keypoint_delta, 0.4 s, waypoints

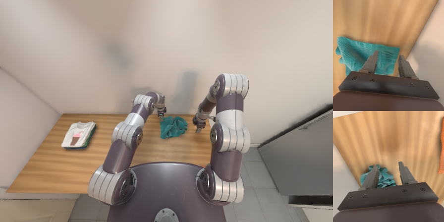R 223 719 404, 0 100 -1, 1 -1 -100, 56. L -48 791 550, 0 100 -1, -10 1 100, 56. Base. Head 0 52. Camera 1664, 0 79 61, 100 0 0

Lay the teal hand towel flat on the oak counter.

R500500500500500505500500496 L506556509498499496501499505 B500500500
